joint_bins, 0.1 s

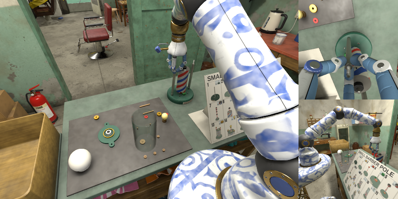R joints 5 50 -36 71 29 68 15, 573 -244 196, -1 0 -100, 54 -84 0, 8, tips 0 -12 145, 11 6 146, -10 7 145. Torso joints 589. Base. Camera 113 249 589, 61 -44 -66, -59 -80 -1

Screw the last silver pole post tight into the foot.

126 129 124 128 132 129 150 0 128 128 128 128 128 128 128 128 128 128 128 128 128
